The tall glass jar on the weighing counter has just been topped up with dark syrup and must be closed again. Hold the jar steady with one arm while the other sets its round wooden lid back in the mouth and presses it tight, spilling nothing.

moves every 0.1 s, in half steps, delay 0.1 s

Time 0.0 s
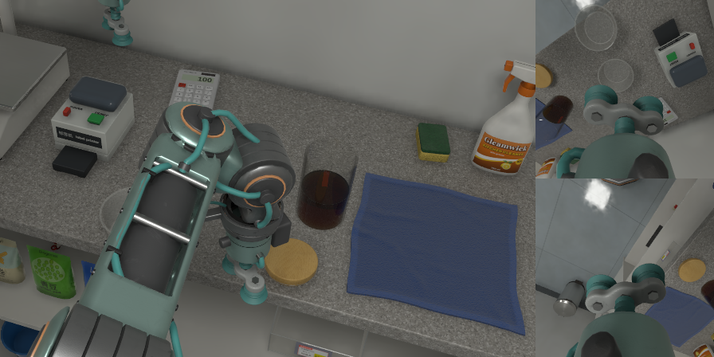C545 R507670377501600499451501587040e479611309 L451661491500600499451501587040e409611428

hold
R500506504504502498500 L511506493
R501514510510506499500 L527514484
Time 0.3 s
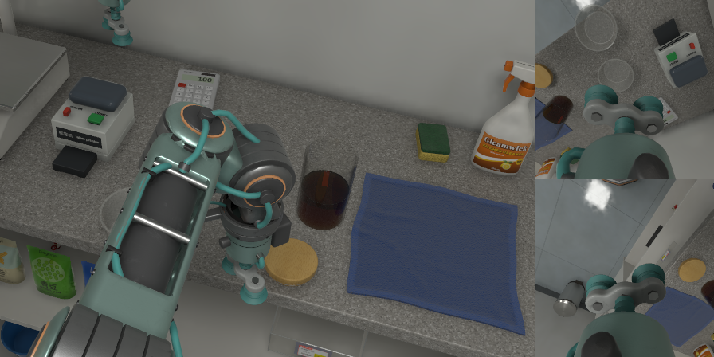C545 R506670377501600500451500587040e480611309 L451662491500600499451501587040e410611428

R503526514518512498500 L553526472
R506536521526516496500 L576536460
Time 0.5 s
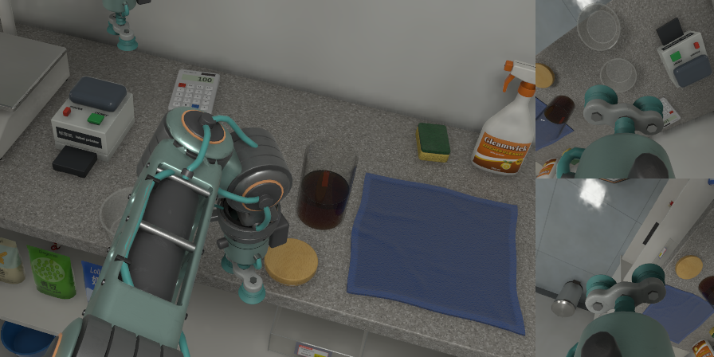C545 R506673379502600506454495589040e485613305 L456664489500600499451501587040e413611426

R506542527533520495500 L586544455
R506542529535520495500 L588548453
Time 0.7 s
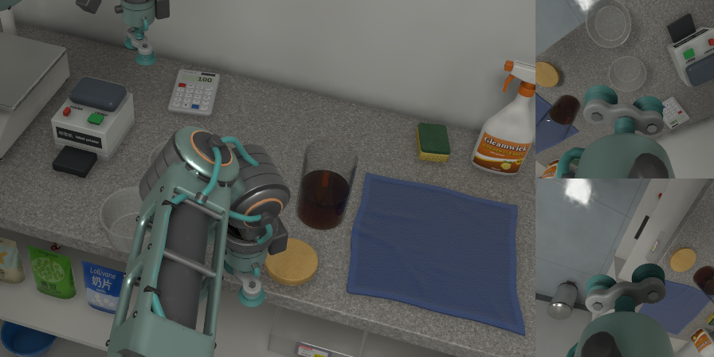C545 R507677382505598517461486591040e492617301 L465669484500600499451500587040e418613424

R502542528533520495500 L584550455
R499540530533520495500 L582550457
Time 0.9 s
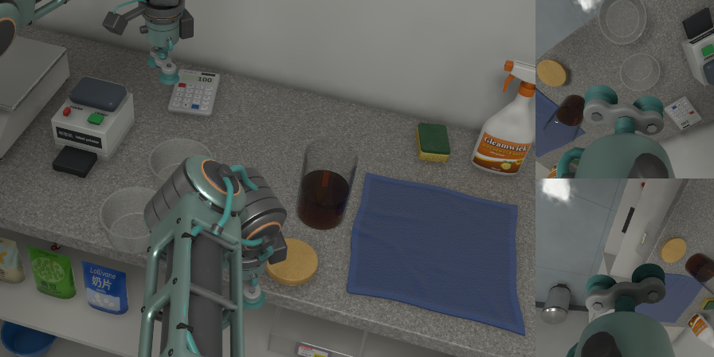C545 R507682385508596528467476591040e498620297 L474674479500600499451500587040e424615423

R499542530533520495500 L580552459
R504542528535520495500 L582554457
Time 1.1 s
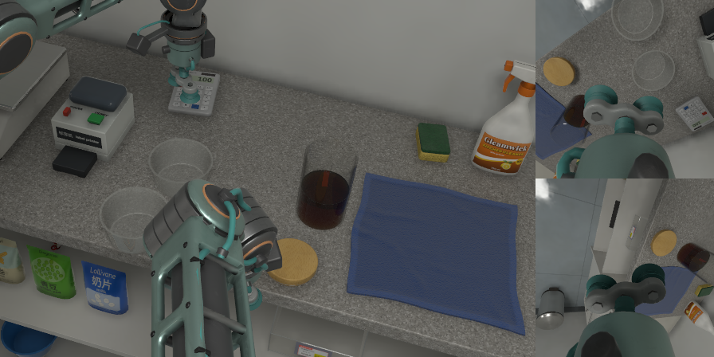C545 R507686388512591539473465590040e502624295 L483679475500600499451501587040e429618422

R504544528535520495500 L582556457
R504544528533520495500 L580558457
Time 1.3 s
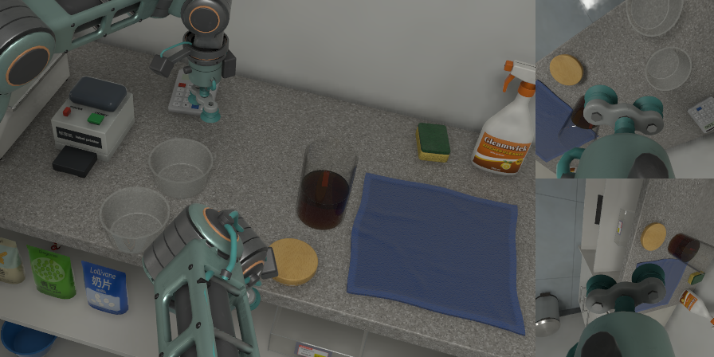C545 R507691391517586549479455587040e506627294 L492685471500600499451500587040e434621422

R502544528533520495500 L578562461
R502544528533520495500 L574564462
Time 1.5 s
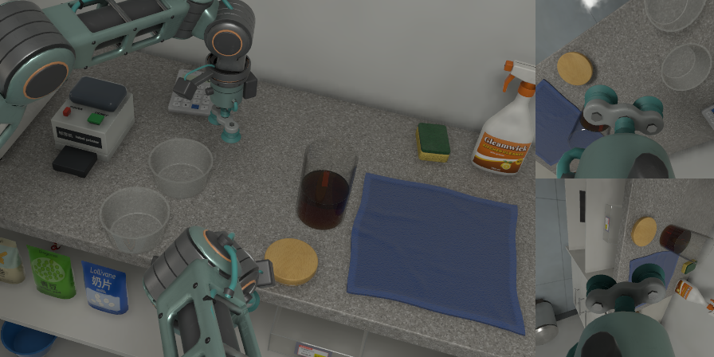C545 R507695394522579557484445582040e508630295 L500692467500600499451500587040e439625421

R502546528533520495500 L572568462
R504546528533520495500 L572570462502498500500
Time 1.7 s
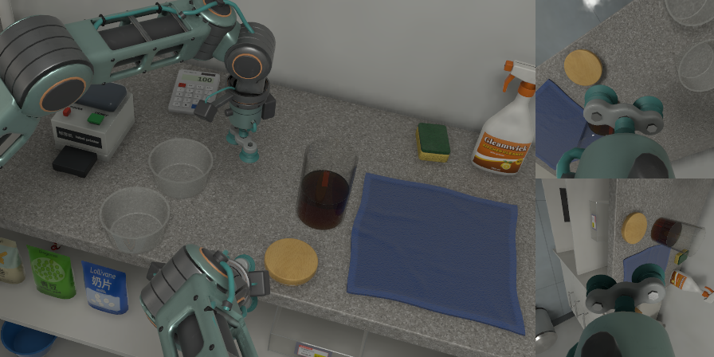C545 R507700397527572564489436576040e511632297 L508699463500600499451501587040e445630421

R504544528535520493500 L569574464
R502544528533520493500e524536550 L565578465500500498500
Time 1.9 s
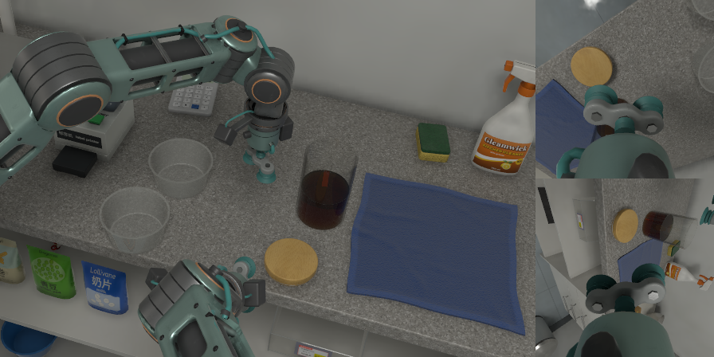C545 R508705400533563570493427568040e513635302 L516706459499600500450499587040e450636421

R502544528533520493500e521540560 L561582467
R502544528533520495500e514538569 L555584473
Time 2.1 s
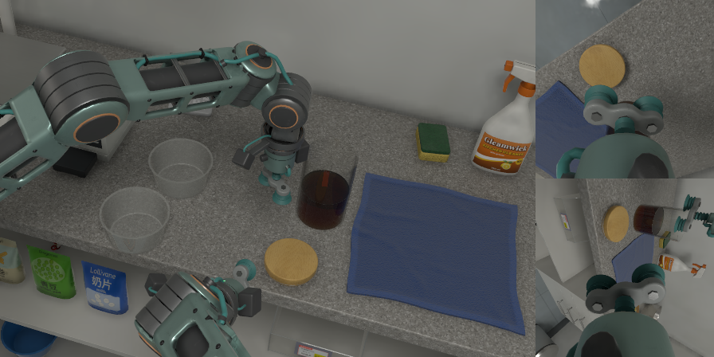C545 R508710403540554574497420560040e515639308 L522715456500600500451500587040e455642422

R502542526531518495500 L546582476
R502536522527516494500 L536574481
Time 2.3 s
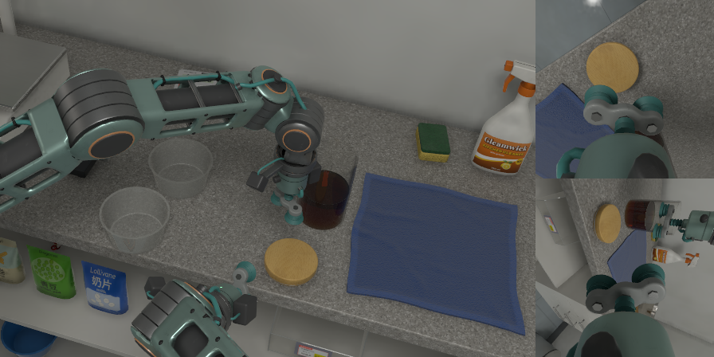C545 R508714406545545577499414550040e516643316 L527724453500600500451500587040e459649422

R501528516522512496500 L525560486
R499520512516510495500 L517544489
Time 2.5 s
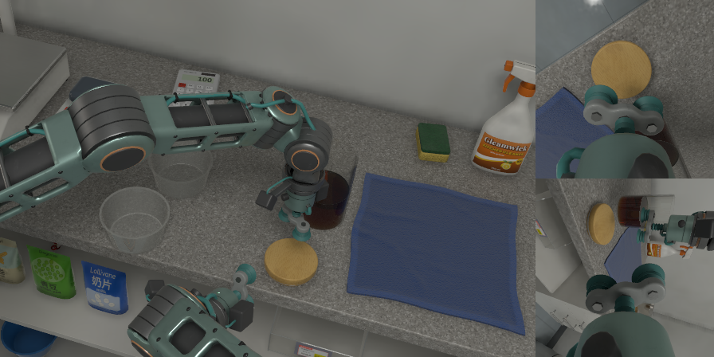C545 R508717408549538578500410543040e516646322 L530731452500600500451500587040e461654422

R499512506510506497500 L509526493
L502510496
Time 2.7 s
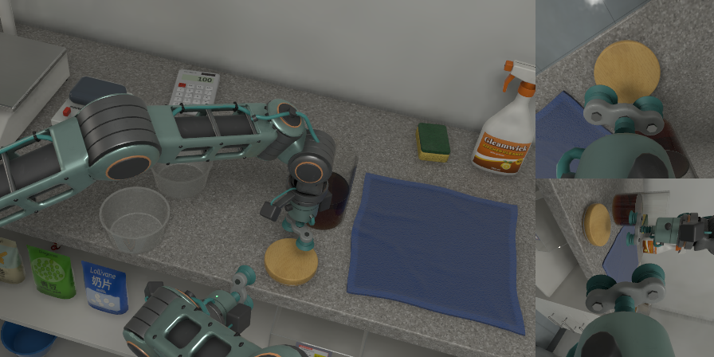C545 R508719409552534579500408539040e515648326 L532734451500600500451500587040e463656422

hold
hold
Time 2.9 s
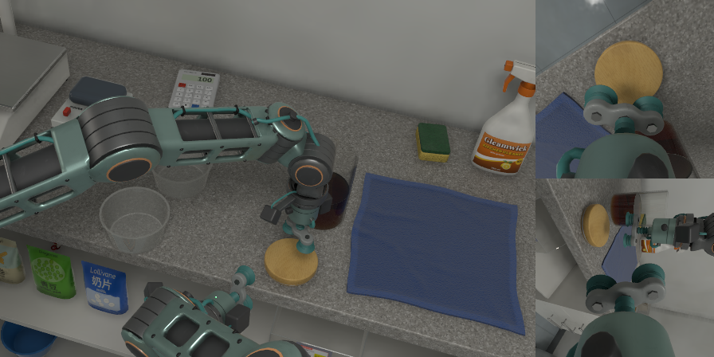C545 R508719409552533579500408539040e515648326 L532734451500600500451500587040e463657422

L500502500
L498516502
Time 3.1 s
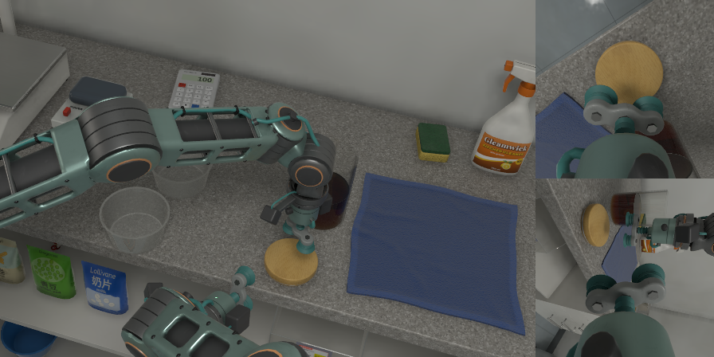C545 R508719409552533579500408539040e515648326 L532734451500600500451500587040e463657422

L496532504500500500460
L496546504
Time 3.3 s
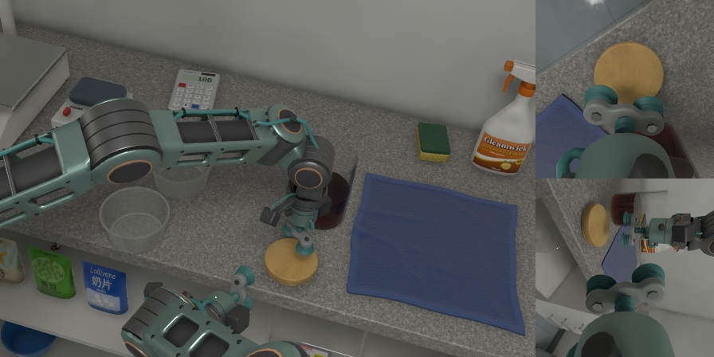C545 R508719409552533579500408539040e515648326 L531738451500600500451500587040e463658422

R500500500 L496552504
L496550502
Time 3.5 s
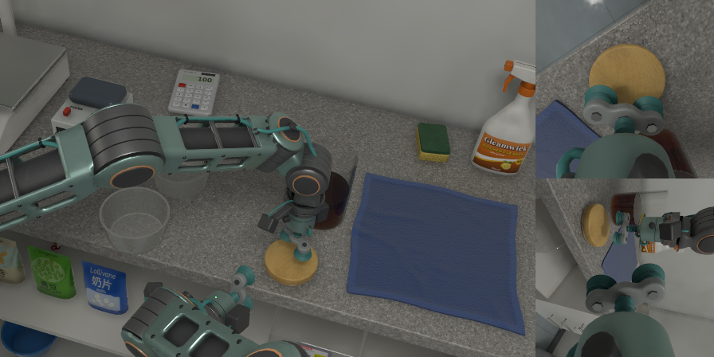C545 R508719409552533579500408539040e515648326 L531743452500600500451500587000e464661422

L498542502
L498532502
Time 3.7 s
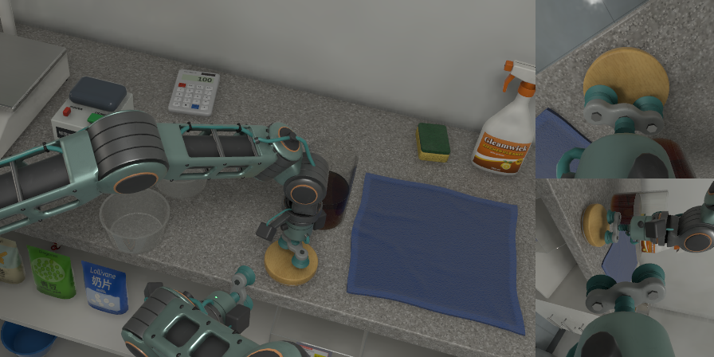C545 R508719409552533579500408539040e515648326 L531748452500600500451500587000e465663422

L500522500
L500514500
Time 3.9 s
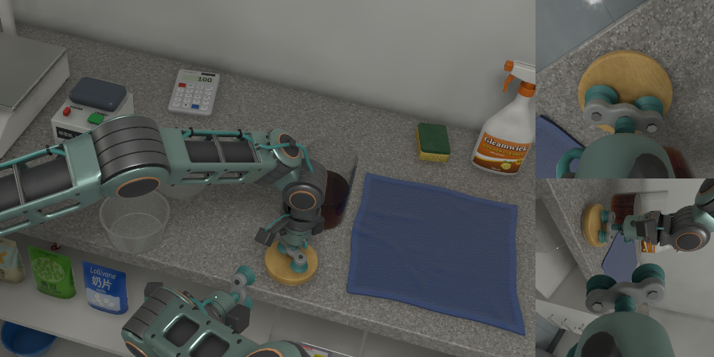C545 R508719409552534579500408539040e515648326 L531750452500600500451500587000e466664422

L500510500
hold
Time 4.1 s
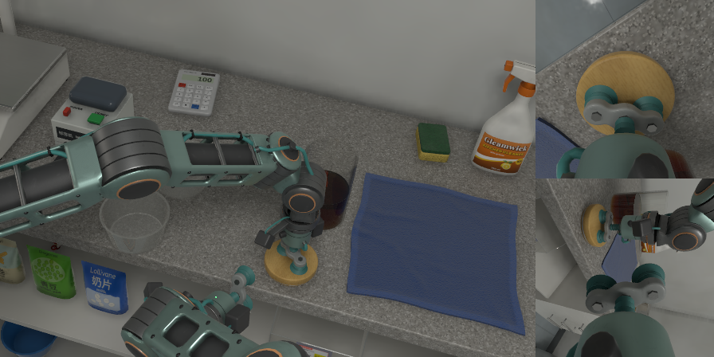C545 R508719409552533579500408539040e515648326 L531751452500600500451500587000e466665422

L500504500
L500488500
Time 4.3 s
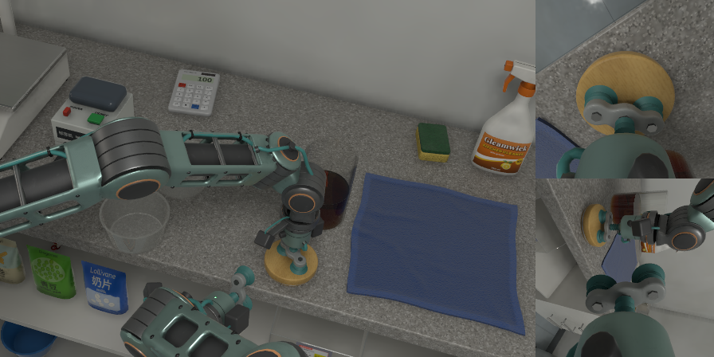C545 R508719409552533579500408539040e515648326 L531751452500600500451500587000e466665422

R502502504 L498466498
R500506522504504500500 L498432498e490468495
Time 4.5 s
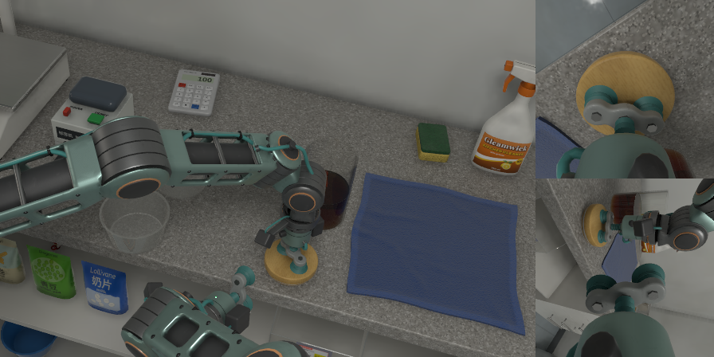C545 R508719409552534579500408539040e515648326 L531748452500600500451500587000e465663422

R496510544510508499500 L498408498e484458499
R496518572516510497500 L500398502
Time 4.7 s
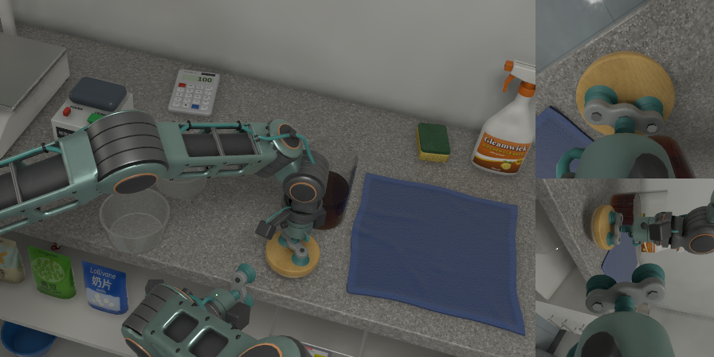C545 R508720413554531578501407536040e513650332 L531739451500600500451500587000e464658421

R500526594522512496500 L501398506
R507528605524514496500 L501402506
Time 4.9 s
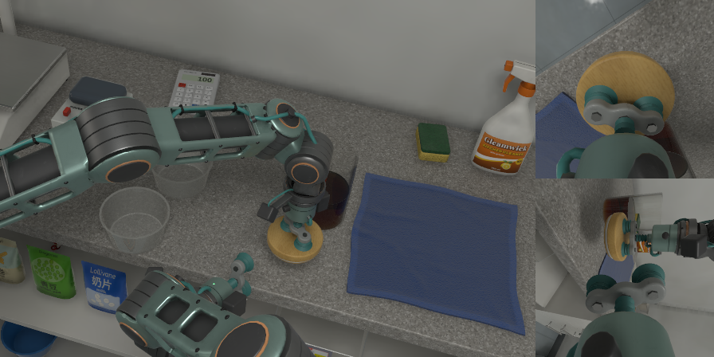C545 R508722423557524578502404529040e511656342 L530728452500600500451500587000e461653422

R511526603524516496500 L503404506
R517524600524516496500 L503412506
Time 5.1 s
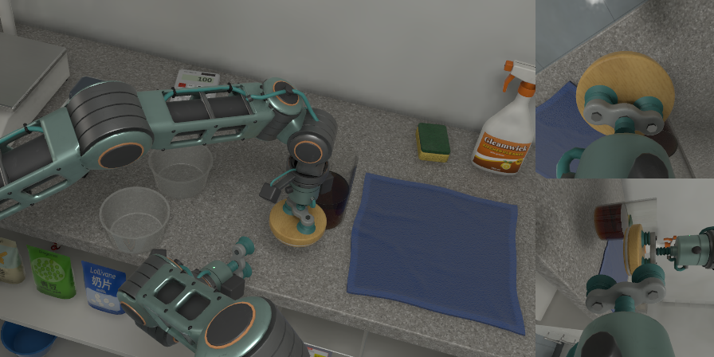C545 R509725434562517576502402520040e507664351 L531718453500600500451500587000e459650424

R524522596524514496500 L505424506
R531518587520512496500e461546553 L505444508
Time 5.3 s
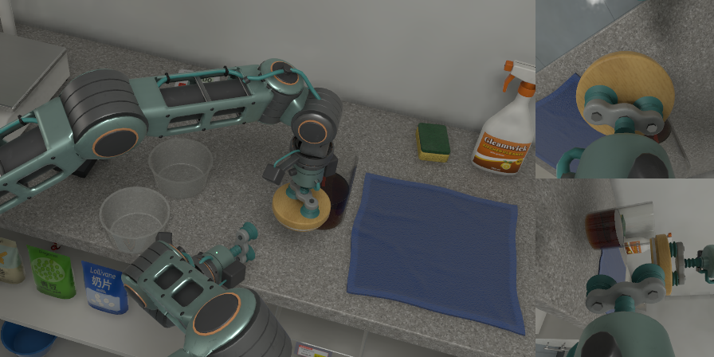C545 R511728444567510574502401511040e502670358 L531709453500600500451500587000e457648427

R534514571518510496500e477548536 L503462508
R534508549514506497500e490536519 L504480504
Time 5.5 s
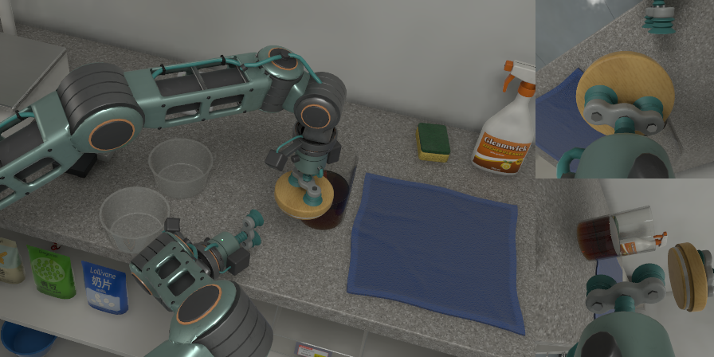C545 R514729452570504572501400505040e499675362 L531705455500600500451500587000e456648428

R529502531510504499500e497524510
R517498514506502499500e500512504
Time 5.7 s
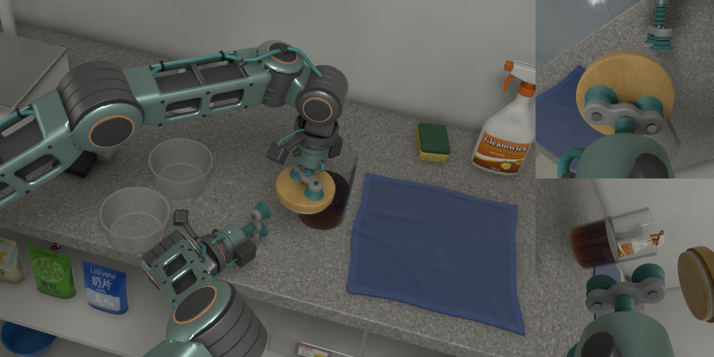C545 R517730456571501570500400501040e499678363 L532704455500600500451500587000e456648429

R506500505e500504500
hold
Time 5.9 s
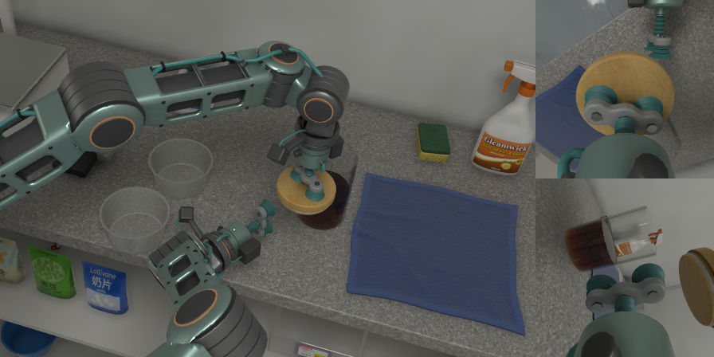C545 R518730457571500570500400500040e499678363 L532704454500600500451500587000e456648429

hold
R517500515e498504502
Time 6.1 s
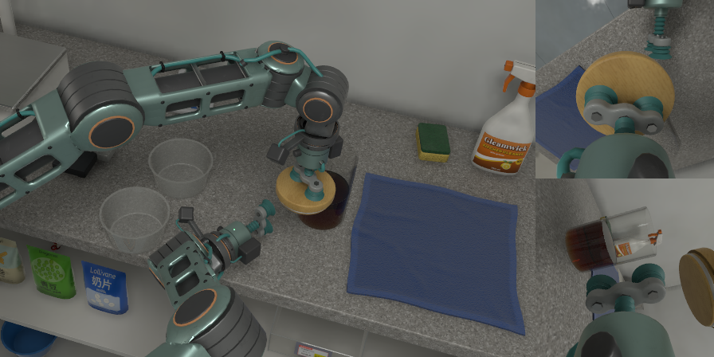C545 R518730457571500570500400500040e499678363 L532704455500600500451500587000e456648429

R533500531e495512508 L500500500
R548502546e491522511
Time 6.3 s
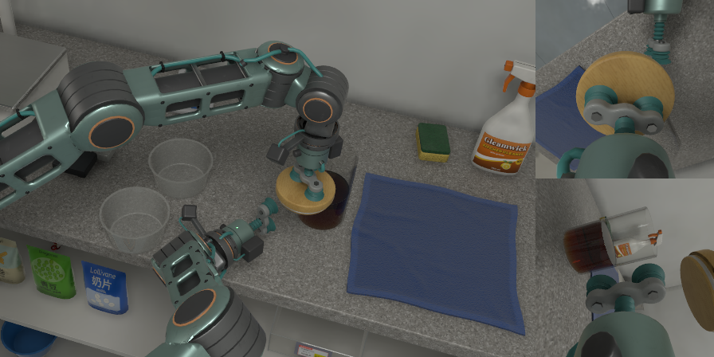C545 R521730460571500570500400500040e498679364 L532704454500600500451500587000e456648429

R555500555e491534513
R557500555e491544513
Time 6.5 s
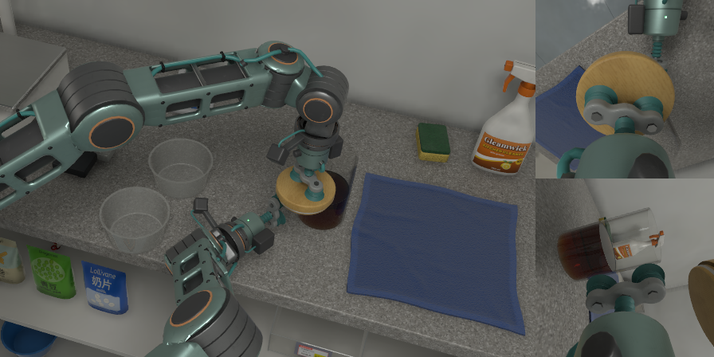C545 R527730466572500570500400500040e497683365 L532704455500600500451500587000e456648429

R552500549e493550511
R543498538e495548508
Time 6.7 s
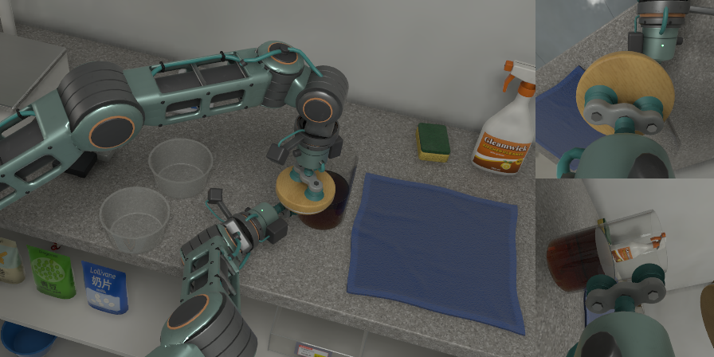C545 R532730471572500570500400500040e496688366 L532704455500600500451500587000e456648429

R532498529500498500460e494540505
R520500520e491526507
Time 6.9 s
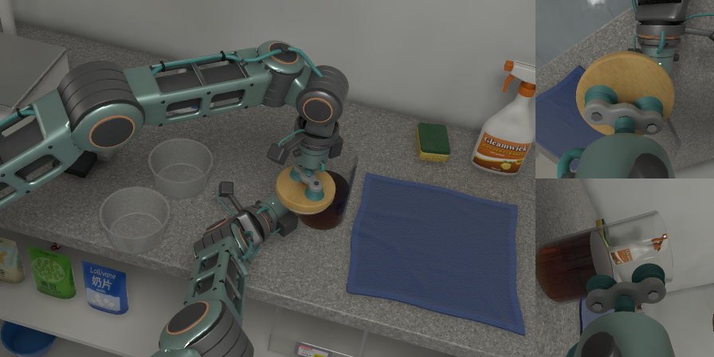C545 R536730475571500570500400500040e495693367 L532704454500600500451500587000e456648429

R513500513e496518504
R507500507e500514500
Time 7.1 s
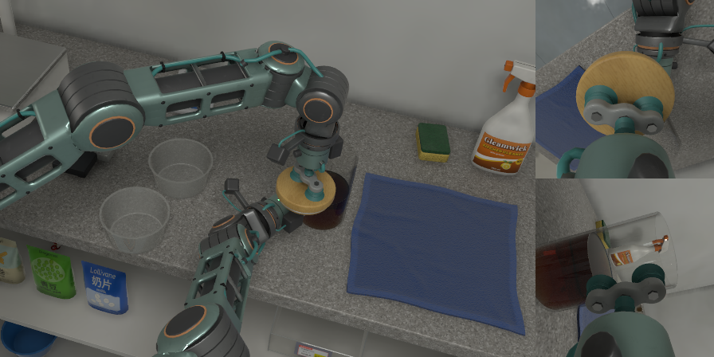C545 R537730476571500570500400500000e494695368 L532704455500600500451500587000e456648429

R506502503e502510498
Re500504500 L501498508
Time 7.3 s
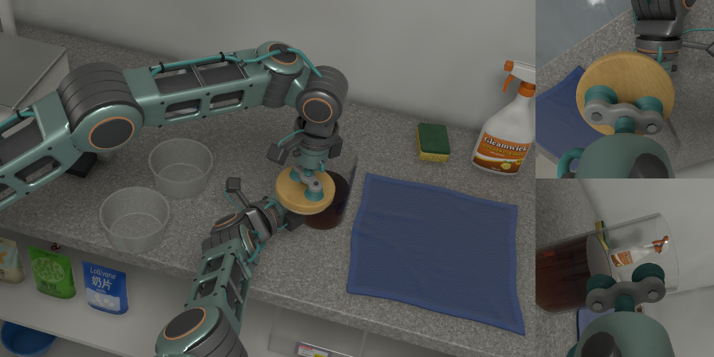C545 R537730476571500570500400500000e495696367 L532704454500600500451500587000e456649429

R502500500 L504500518
R496498498 L505502531
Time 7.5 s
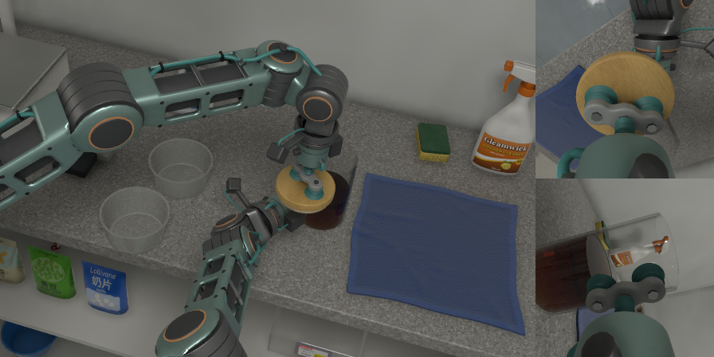C545 R537730476571500570500400500000e495696368 L532704456500600500451500587000e456650430

R489496491 L507500539
R476494480 L505500541
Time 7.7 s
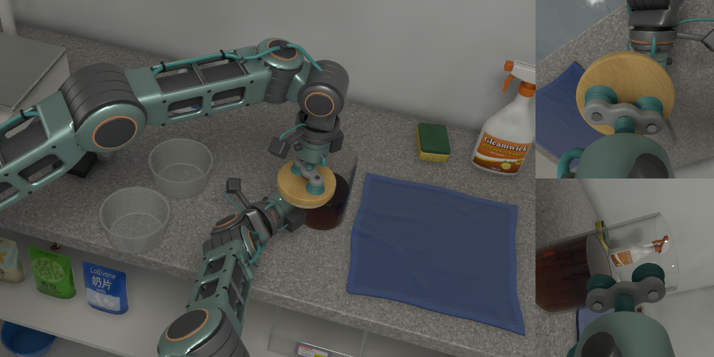C545 R537730476571500570500400500000e496694367 L533704460500600500451500587000e457653433

R465494469 L505500539
R459494462 L505500537500500500500
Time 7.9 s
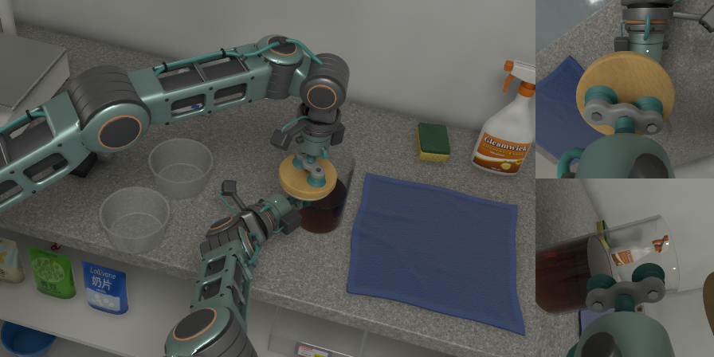C545 R533730472571501571501400501000e499691364 L533704465500600500451500587000e457656436

R461494463 L505500537
R465498467 L505504535
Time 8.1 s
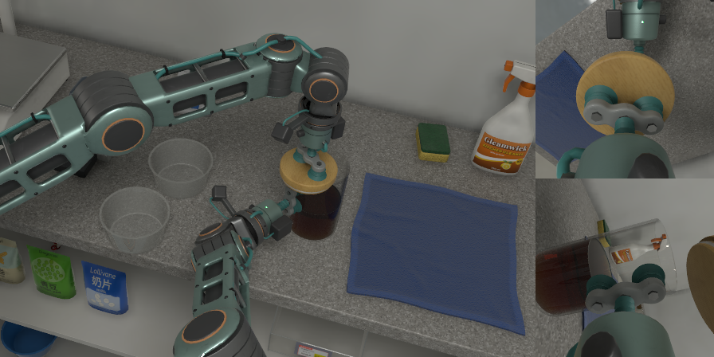C545 R529729468571500570500400500000e502688362 L533704468500600500451500587000e458661439

R472504474 L505506533
R481506482 L504508524
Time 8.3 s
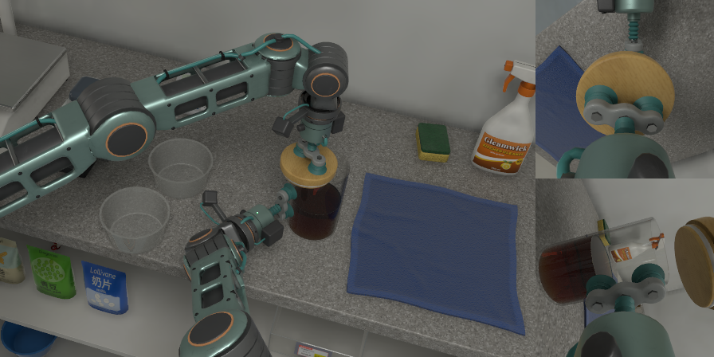C545 R526729465571500570500400500000e503687361 L534705472500600500451500587000e459666441

R491506491 L502506518
L501506510
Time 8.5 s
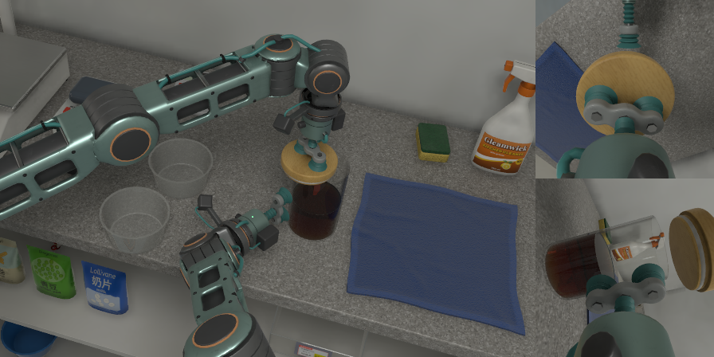C545 R525730464571500570500400500000e504687360 L534706474500600500451500587000e459668442

L501506506
R500500502
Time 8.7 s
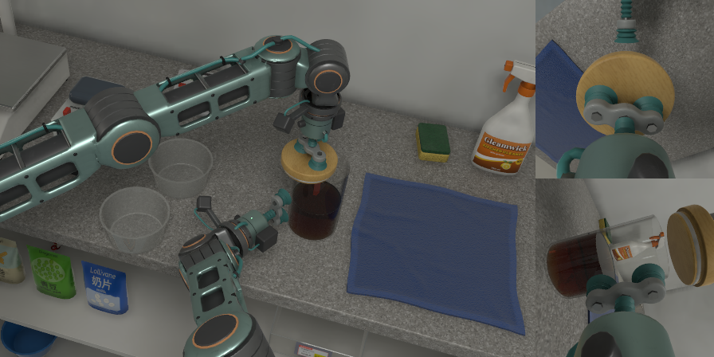C545 R525730464571500570500400500000e504687360 L534707475500600500451500587000e459669442

L502502502
hold
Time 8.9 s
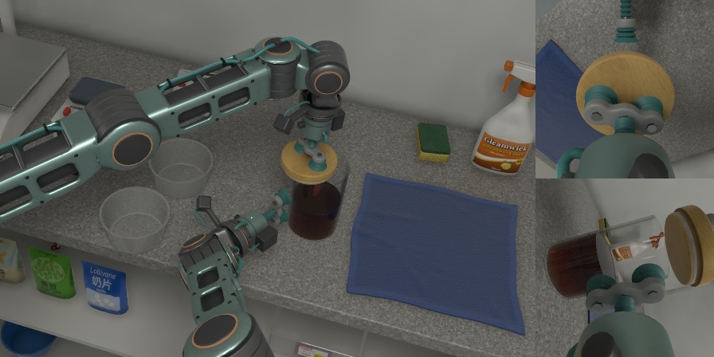C545 R525730464571500570500400500000e504687360 L534707475500600500451500587000e459670442

hold
R510500503500500500540
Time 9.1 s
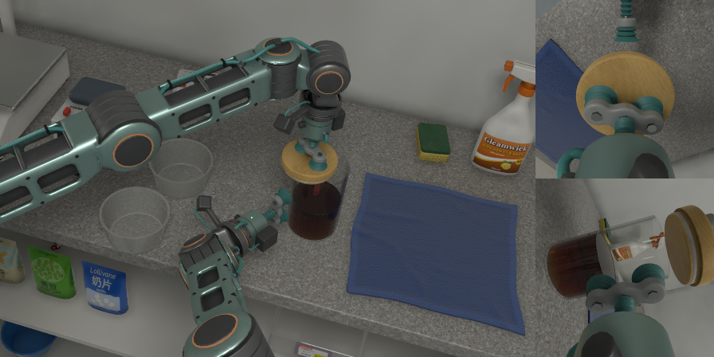C545 R525730464571500570500400500000e504687360 L534707475500600500451500587000e460670442

R519500508
R527500514
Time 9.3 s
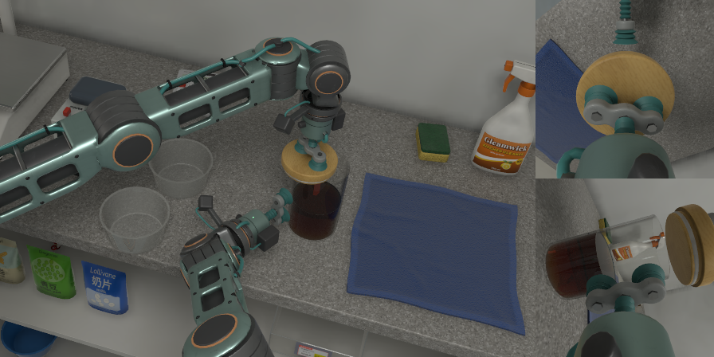C545 R527730465571500570500400500000e503688361 L534707475500600500451500587000e460670442

R529502517500500500490
R525502516
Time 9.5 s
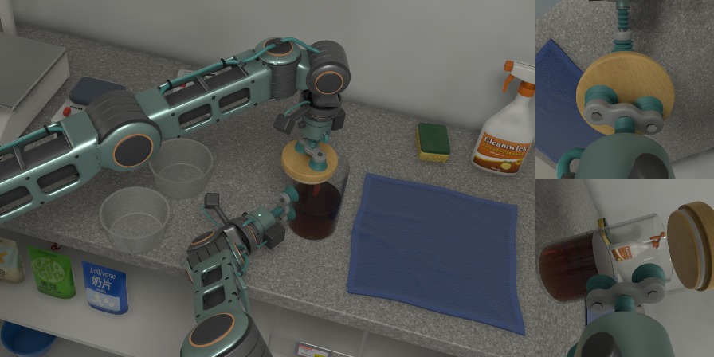C545 R530730467571500570500400500040e502689362 L534707475500600500451500587000e460670442

R519500514
R513500511
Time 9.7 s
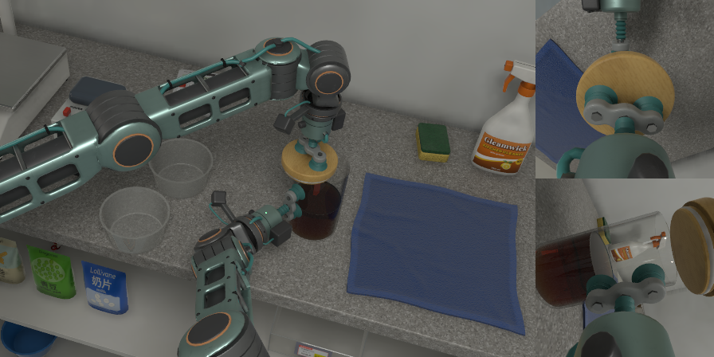C545 R532730468571500570500400500000e501690362 L534707475500600500451500587000e460670442

R509500507
R506500505
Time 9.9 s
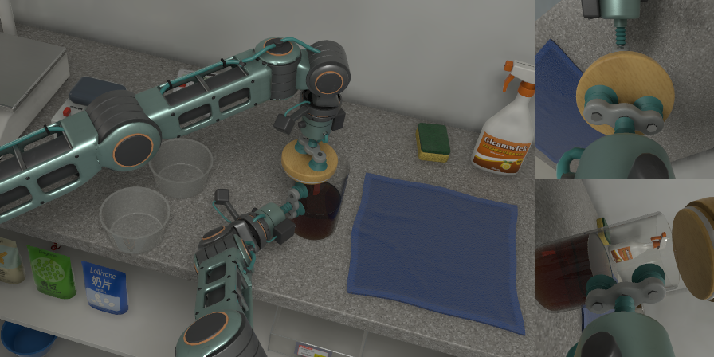C545 R533730469571500570500400500000e501690363 L534707475500600500451500587000e460670442

R504500502
L500500500
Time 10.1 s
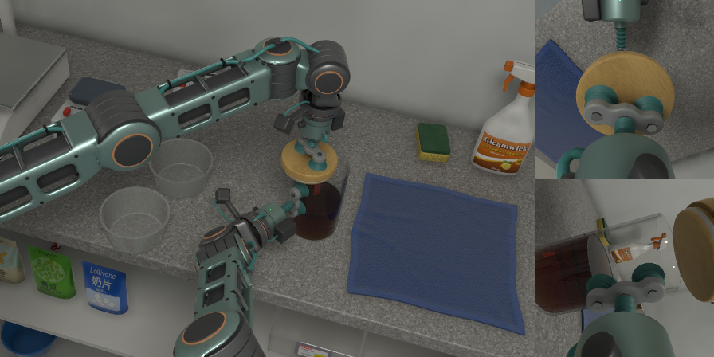C545 R533730470571500571500400500000e501690363 L534707475500600500451500587000e460670442

hold
hold
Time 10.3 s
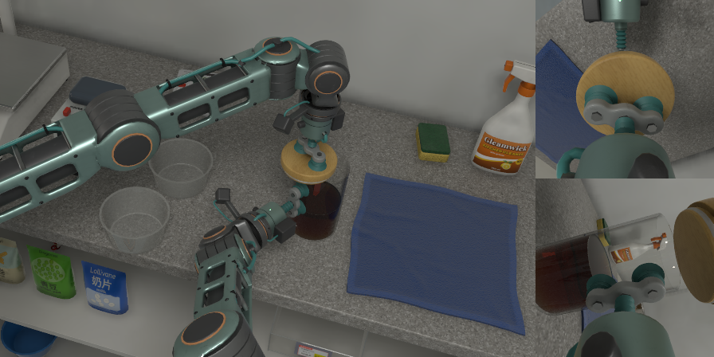C545 R533730470571500571500400500000e501690363 L534707475500600500451500587000e459670442

hold
hold
R504498500
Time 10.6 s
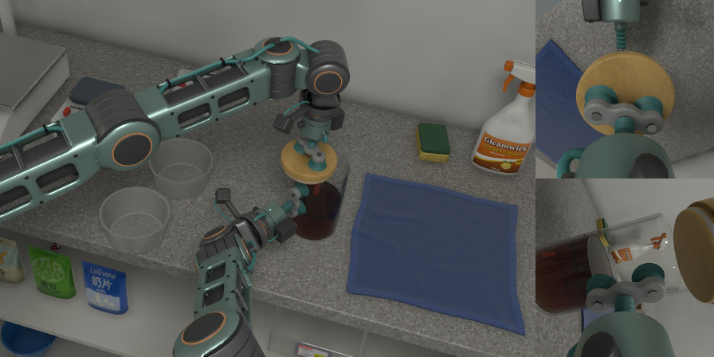C545 R533730470571500571500400500000e501690363 L534707475500600500451500587000e459670442

R502496498
R498496496
R493494489
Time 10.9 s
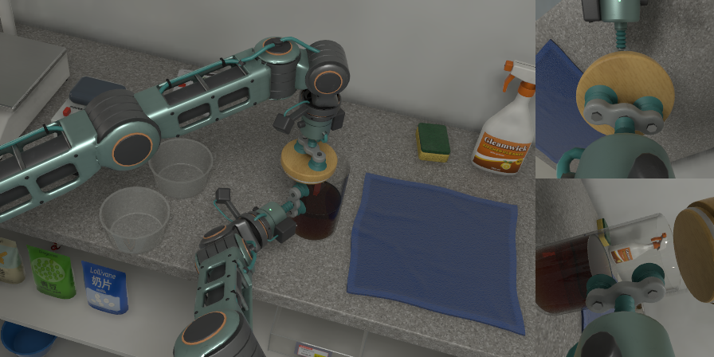C545 R533730470571500571500400500000e501690363 L534707475500600500451500587000e459670442

R487494485
R481494482
